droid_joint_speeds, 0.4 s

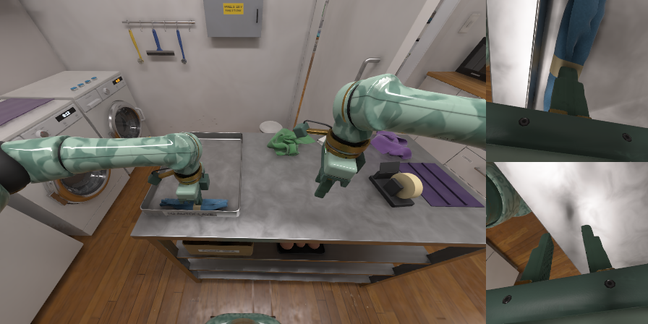R joints 105 50 -89 123 134 -113 42, 404 -192 152, 0 0 -100, 94 -35 0, 36. L joints 92 37 -97 112 112 -99 16, 437 140 30, -1 1 -100, 100 0 -1, 0. Torso joints 299. Base. Head 0 45. Camera 162 0 477, 71 0 -71, 0 -100 0

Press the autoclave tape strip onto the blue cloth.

[0.00, 0.00, 0.00, 0.01, 0.00, 0.00, 0.01, 0.68, 0.05, 0.03, 0.02, 0.04, 0.06, -0.01, 0.00, 0.86, 0.000, 0.000, 0.000, 0.000, 0.00, 0.00]
